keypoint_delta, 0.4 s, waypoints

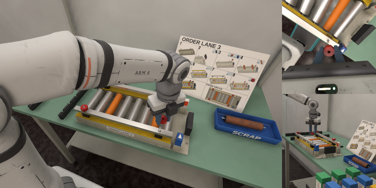R 83 449 322, 0 100 0, 92 0 38, 29. Base. Camera 616, 1 71 71, 100 -1 0

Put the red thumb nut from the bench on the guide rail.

R495500502527500510474500489 B500500500
